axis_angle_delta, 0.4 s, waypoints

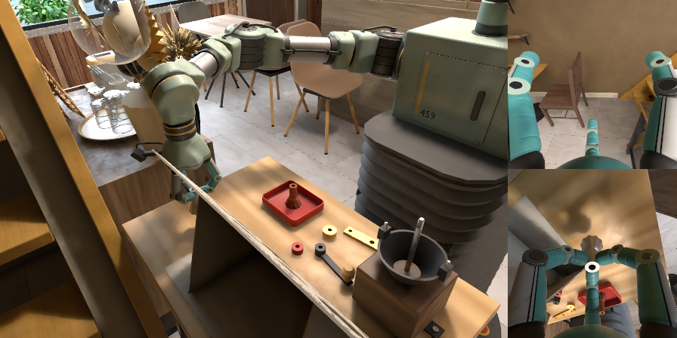R 612 -231 89, 0 0 -100, -85 -53 0, 12, tips 0 -14 132, 12 6 132, -12 7 132. L 399 508 381, 99 14 -7, 15 -89 43, 142, tips 0 82 147, 71 -41 147, -71 -41 147. Base. Camera 802 324 540, -43 -70 -57, -82 56 -7

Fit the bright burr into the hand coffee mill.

right position: -2.8 1.7 9.6; rotation: -0.01 -0.02 -1.00 6.3; gripper: 0.0; thumb: 0.0 1.1 -0.7; index: -1.5 -0.8 -1.2; middle: 1.4 -0.8 -1.2
left position: 0.0 0.0 0.0
base: 0.0 0.0 0.0
